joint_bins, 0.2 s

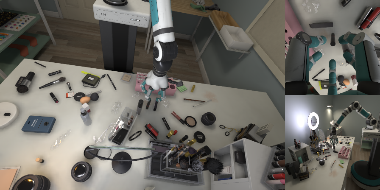R joints -27 44 94 3 40 94, 573 272 145, 1 4 -100, 36 -93 -4, 55, tips 0 -35 147, 34 -11 146, 21 29 146, -21 29 146, -33 -11 147. Torso joints 720. Base. Camera 973 160 661, -60 9 -80, -4 99 14

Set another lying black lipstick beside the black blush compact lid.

121 157 88 125 139 128 88 128 128 128 128 128 128 128 128 128 128 128 128 128 128 128 128 128 128 128
